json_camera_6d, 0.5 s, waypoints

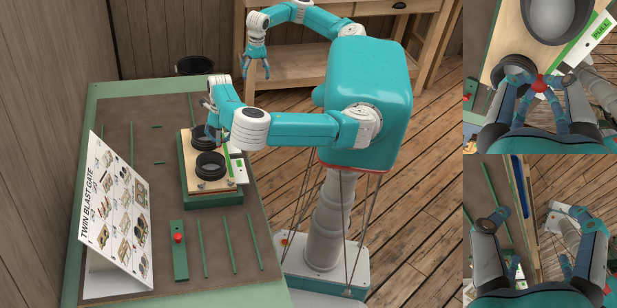R 95 -337 1792, -2 74 67, 75 45 -48, 111, tips 0 -62 123, 62 0 123, 0 62 123, -62 0 123. L -42 -49 1500, -3 75 66, 6 -66 75, 19, tips 0 15 122, 16 0 123, 0 -17 123, -16 0 122. Base. Camera 1135, 2 -75 -67
{"right": {"position": [0.095, -0.337, 1.792], "rotation": [0.657, -0.495, 0.569, 0.754, 0.449, -0.479], "gripper": 0.111, "thumb": [0.000, -0.062, 0.123], "index": [0.062, 0.000, 0.123], "middle": [0.000, 0.062, 0.123], "ring": [-0.062, 0.000, 0.123]}, "left": {"position": [-0.042, -0.049, 1.500], "rotation": [-0.998, -0.059, 0.023, 0.056, -0.656, 0.752], "gripper": 0.019, "thumb": [0.000, 0.015, 0.122], "index": [0.016, 0.000, 0.123], "middle": [0.000, -0.017, 0.123], "ring": [-0.016, 0.000, 0.122]}, "base": [0.000, 0.000, 0.000]}

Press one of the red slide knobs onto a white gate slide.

{"right": {"position": [0.095, -0.337, 1.792], "rotation": [0.657, -0.494, 0.569, 0.754, 0.449, -0.479], "gripper": 0.112, "thumb": [0.000, -0.063, 0.123], "index": [0.063, 0.000, 0.123], "middle": [0.000, 0.062, 0.123], "ring": [-0.062, 0.000, 0.124]}, "left": {"position": [0.002, -0.088, 1.588], "rotation": [-0.952, -0.223, 0.211, 0.306, -0.624, 0.719], "gripper": 0.004, "thumb": [0.000, -0.010, 0.105], "index": [-0.019, 0.000, 0.096], "middle": [0.000, 0.018, 0.096], "ring": [0.017, 0.000, 0.096]}, "base": [0.000, 0.000, 0.000]}
